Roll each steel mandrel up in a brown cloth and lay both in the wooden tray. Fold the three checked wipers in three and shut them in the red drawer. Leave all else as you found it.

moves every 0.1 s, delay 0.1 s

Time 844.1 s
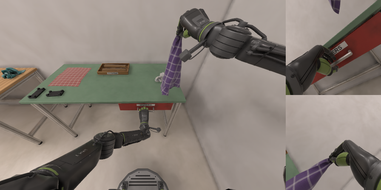C544 R538526373500550587455423545000t514544624i521549625m503552626r487547621l473549609e614534280 L506672373500564577499577436018t515471624i521436625m504439625r488441622l472436609e454613287 E500545

Lt500495500i500504500m500500499r500499500l500505500
Lt500500499i500504500m500499499r500499500l500505500
Lt500500499i500502500l500505500
Lt501489497i500504498m500505499r500502499l501501500
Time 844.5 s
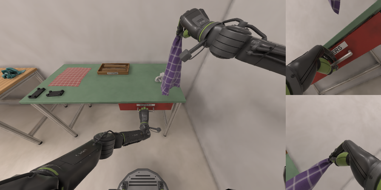C544 R538526373500550587455423545000t514544624i521549625m503552626r487547621l473549609e614534281 L506672373500564577499577436014t515469625i521440626m504439625r487442622l472443609e454613287 E500545

Lt502478493i499509496m501508498r500504499
Lt503469488i499515494m501510497r501504498
Lm501510496r501504498
Lt503473489i500513495
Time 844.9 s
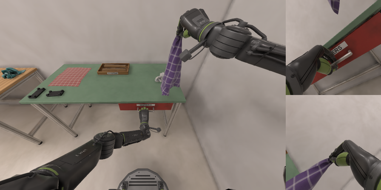C544 R538526373500550587455423545000t514544624i521549625m503552626r487547621l473549609e614534281 L506672373500564577499577436010t515466624i520441625m504440626r487443622l473444609e454613287 E500545

Lt502479492i500510497m500508496r500503499
Lt502485495i500507498m500507497r500502499
Lt501490497i500504499m500505498r500501500
Lt501494498i500502499m500504498
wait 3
L499500495
